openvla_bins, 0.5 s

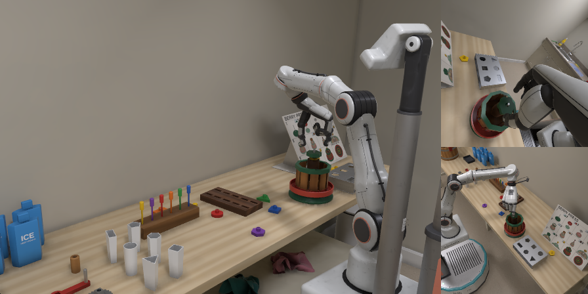R 381 -21 1806, -2 95 31, 100 0 5, 45, tips 21 20 176, 21 112 178, 9 62 105, -14 57 94, -31 56 83. Base. Camera 734, 2 -96 -29

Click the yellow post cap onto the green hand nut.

128 128 128 128 128 128 175 128 106 128 135 149 129 126 162 179 128 128 128 129 127 129 128 128 128
